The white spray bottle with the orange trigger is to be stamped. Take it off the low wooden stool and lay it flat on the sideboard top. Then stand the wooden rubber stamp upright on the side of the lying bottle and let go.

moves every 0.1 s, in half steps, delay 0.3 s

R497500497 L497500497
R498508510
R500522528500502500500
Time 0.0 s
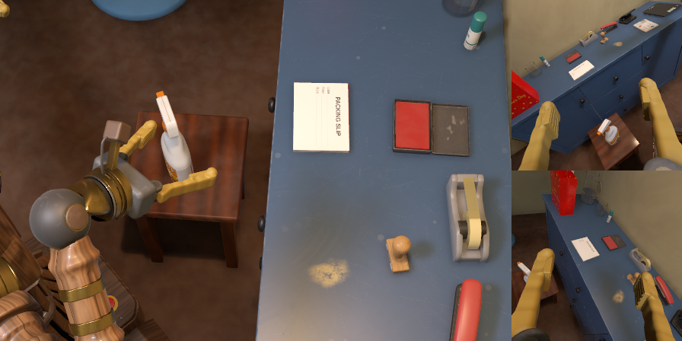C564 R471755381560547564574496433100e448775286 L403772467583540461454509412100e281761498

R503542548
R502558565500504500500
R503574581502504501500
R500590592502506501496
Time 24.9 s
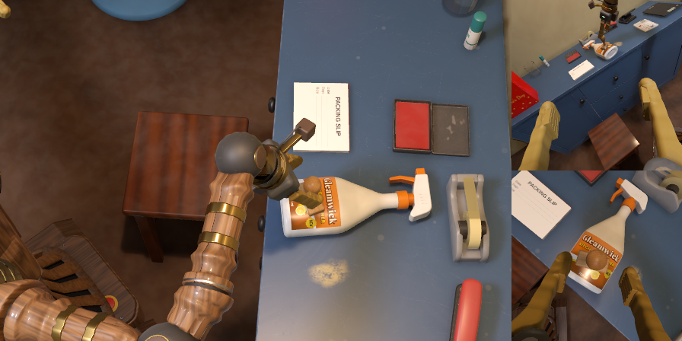C564 R515812396546586521541500409065e463773311 L403772467583540461454508412100e281761498

R475456486
R484476492
hold
hold
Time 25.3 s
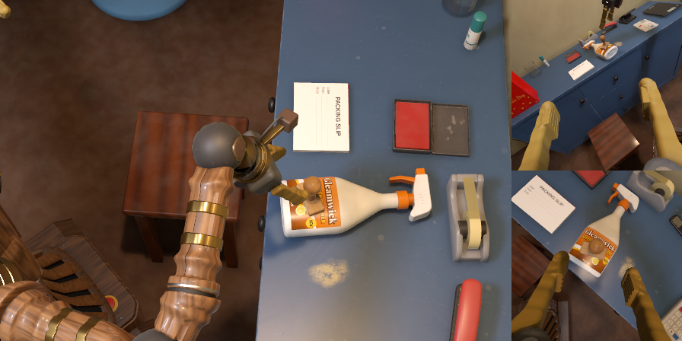C564 R509799393546586521541500409068e461769308 L403772467583540461454508412100e281761498

hold
hold
hold
hold
R499498497
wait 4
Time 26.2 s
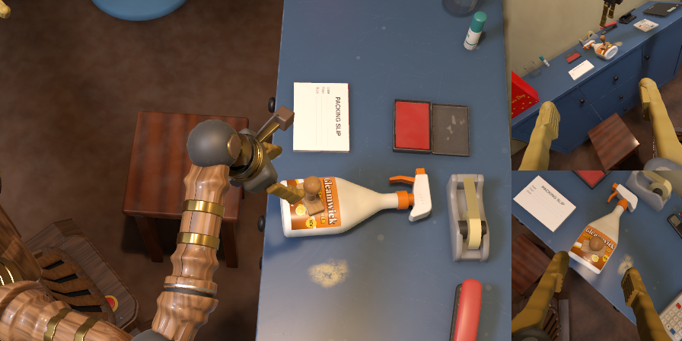C564 R508798392546586521541500409068e460768308 L403772467583540461454508412100e281761498

hold
hold
hold
hold
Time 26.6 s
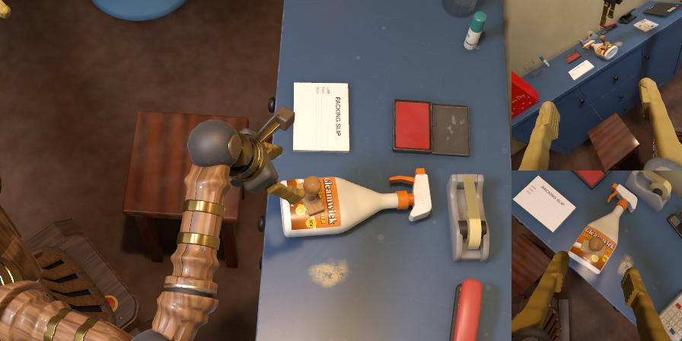C564 R508798392546586521541500409068e460768308 L403772467583540461454508412100e281761498

hold
hold
hold
hold
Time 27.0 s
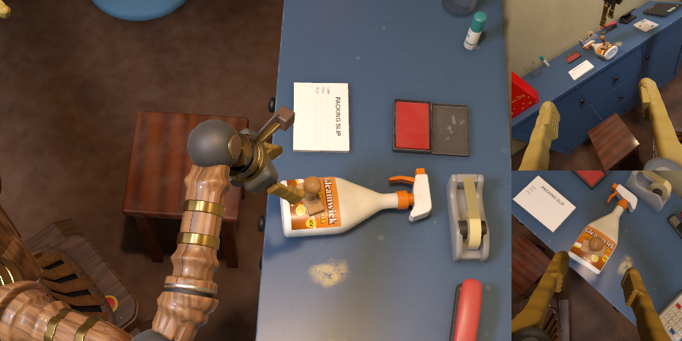C564 R508798392546586521541500409068e460768308 L403772467583540461454508412100e281761498

done
